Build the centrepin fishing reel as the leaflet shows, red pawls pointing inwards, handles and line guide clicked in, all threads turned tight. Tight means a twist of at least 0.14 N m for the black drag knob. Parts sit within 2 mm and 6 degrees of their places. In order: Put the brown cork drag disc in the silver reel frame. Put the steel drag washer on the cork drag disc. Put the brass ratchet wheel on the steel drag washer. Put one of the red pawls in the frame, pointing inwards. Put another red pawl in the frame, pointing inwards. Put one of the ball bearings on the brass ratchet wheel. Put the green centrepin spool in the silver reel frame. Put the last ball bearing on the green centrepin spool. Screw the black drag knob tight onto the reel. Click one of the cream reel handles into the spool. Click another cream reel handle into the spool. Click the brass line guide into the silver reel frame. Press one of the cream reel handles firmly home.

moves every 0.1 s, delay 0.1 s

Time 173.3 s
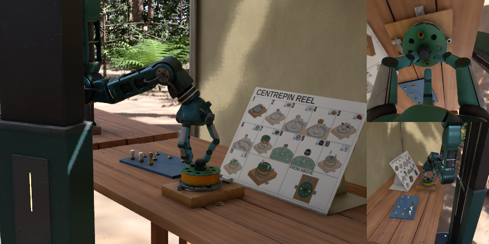C511 R509594617501600500400501509041t500467654i523513653m477514653e434552647

R506502481t500507498
R516499503t500503499
R511500516t500501500
R505502517499497499500
R501504511500482500500t500499500
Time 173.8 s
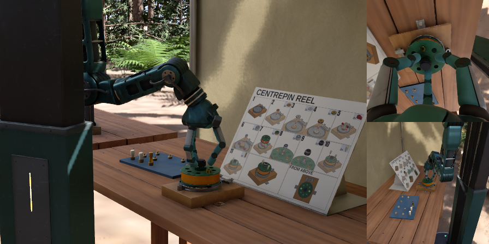C511 R513595613500600500400500509038t500473652i523513653m475514653e439551644

R500502503500465500500
R499500498500456500500
R499499498501454500500
R500499500501454500500
R501500501500457500500
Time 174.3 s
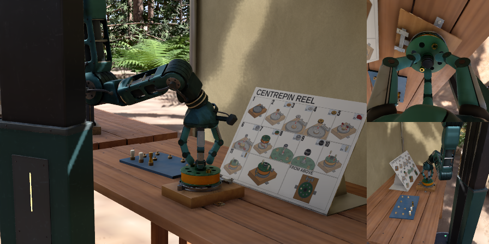C511 R513596615500600500417500445038t500472652i523513653m477514653e443551641

R501500501500473500500
R501500500500490500500
hold
hold
hold
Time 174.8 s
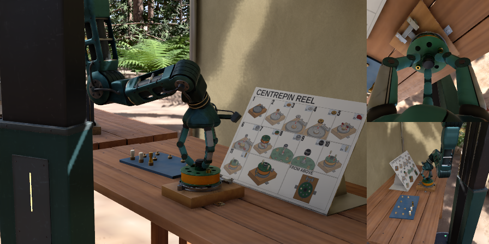C511 R513596615500600500439500421038t500472652i523513653m477514653e448550638

R500500500
R501501500
R502501500
hold
hold
